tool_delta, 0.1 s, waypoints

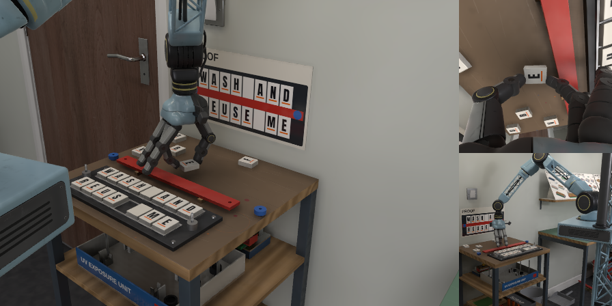R -100 479 1072, 1 100 0, -88 1 -48, 38, tips 0 -32 175, 30 116 164, 0 30 177, -30 111 168. Base. Camera 524, 1 40 92, 100 -2 0

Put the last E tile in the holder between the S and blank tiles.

R502510489500500500486t500515496i500494504m500478493r500499501 B500500500
